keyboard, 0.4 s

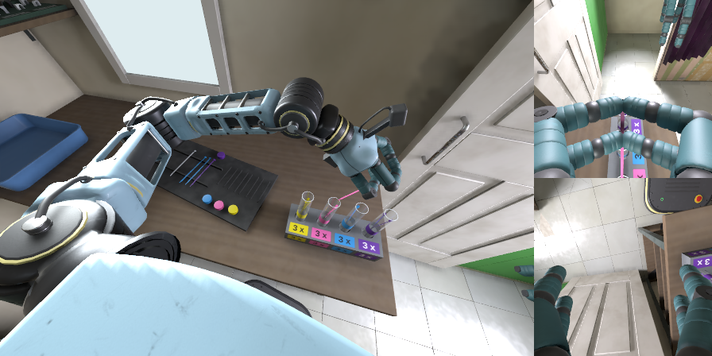R 466 315 5, 0 100 0, -90 0 44, 112, tips 19 -66 131, 19 66 131, -19 66 131, -19 -66 131. L 232 270 199, 83 51 -22, -26 1 -97, 0, tips 19 6 110, 19 -7 109, -19 -6 108, -19 6 108. Base. Head 26 53. Camera 566, 0 80 59, 100 0 0

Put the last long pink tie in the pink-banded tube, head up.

L> a33 f40 w9 j3
